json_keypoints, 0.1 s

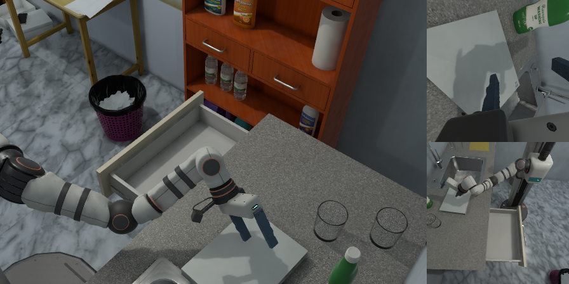R 353 -661 1013, -9 -66 -75, -12 -74 66, 96. Camera -204 -977 2035, 54 42 -73, 63 -78 2
{"arm": {"points": [363.8, -581.8, 1102.5, 360.5, -617.6, 974.2, 346.3, -703.4, 1050.9]}}

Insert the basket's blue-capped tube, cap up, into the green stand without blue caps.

{"arm": {"points": [370.2, -576.2, 1099.9, 364.4, -614.4, 972.3, 351.8, -698.8, 1050.9]}}
